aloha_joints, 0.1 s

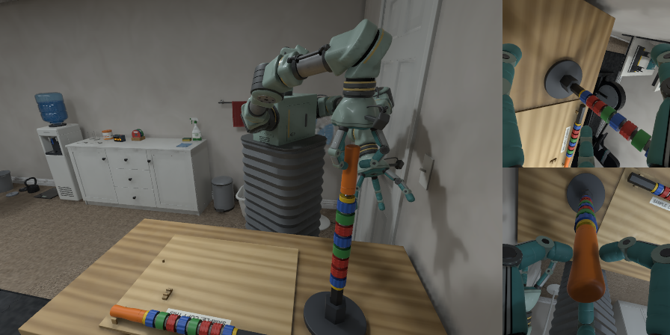R joints 122 34 -122 41 -108 126 -68, 582 -409 469, 0 0 -100, -91 -42 0, 32, tips 0 -25 132, 21 12 133, -21 12 132. L joints 102 -8 -108 76 87 -59 -72, 583 -202 296, 52 -36 -78, 84 2 55, 142, tips 0 82 147, 71 -41 147, -71 -41 147. Torso joints 508. Base. Camera 841 -910 671, -72 60 -35, 65 76 -4
[1.773, -0.146, -1.888, 1.328, 1.517, -1.027, -1.259, 1.00, 0.000, 0.082, 0.147, 0.071, -0.041, 0.147, -0.071, -0.041, 0.147, 2.122, 0.599, -2.138, 0.718, -1.879, 2.205, -1.183, 0.23, 0.000, -0.025, 0.132, 0.021, 0.012, 0.133, -0.021, 0.012, 0.132, 0.508, 0.000, 0.000, 0.000]

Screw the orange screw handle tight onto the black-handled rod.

[1.773, -0.146, -1.888, 1.328, 1.517, -1.027, -1.259, 1.00, 0.000, 0.082, 0.147, 0.071, -0.041, 0.147, -0.071, -0.041, 0.147, 2.135, 0.598, -2.174, 0.730, -1.835, 2.177, -1.816, 0.21, 0.000, -0.023, 0.133, 0.019, 0.011, 0.133, -0.019, 0.011, 0.132, 0.508, 0.000, 0.000, 0.000]
